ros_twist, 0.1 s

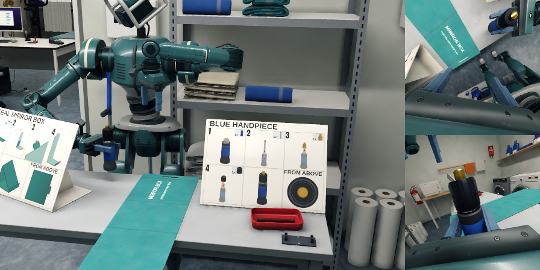R 452 -4 135, 35 94 2, 94 -35 0, 40. L 388 130 292, -1 0 -100, -72 -70 1, 90. Base. Camera 2029 548 745, -94 -13 -32, -14 99 1

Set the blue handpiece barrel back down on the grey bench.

right_twist: {linear: {x: 0.034, y: 0.136, z: -0.054}, angular: {x: 0.03, y: 0.00, z: 0.14}}
right_gripper: {position: 0.030}
left_twist: {linear: {x: 0.000, y: 0.000, z: 0.000}, angular: {x: 0.00, y: 0.00, z: 0.00}}
left_gripper: {position: 0.090}
cmd_vel: {linear: {x: 0.000, y: 0.000}, angular: {z: 0.00}}
